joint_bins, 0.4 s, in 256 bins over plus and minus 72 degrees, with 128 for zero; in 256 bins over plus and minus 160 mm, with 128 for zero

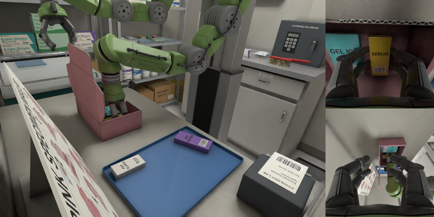R joints 12 29 51 36 142 160 -66, 620 -188 1130, 1 48 -88, -100 2 0, 44, tips 18 -30 146, 18 30 146, -18 30 147, -18 -31 146. L joints -17 27 -1 79 131 132 57, 549 59 900, 0 0 -100, 1 100 0, 42, tips 18 29 146, 18 -29 147, -18 -29 146, -18 30 147. Torso joints 809. Base. Camera 823 639 1279, -59 -67 -46, -77 64 5

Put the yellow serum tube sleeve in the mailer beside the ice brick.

128 128 128 128 128 128 128 89 128 128 128 128 128 128 128 128 128 128 128 128 128 128 128 128 128 128 128 109 128 133 128 128 122 128 128 122 128 128 133 128 128 128 128 128
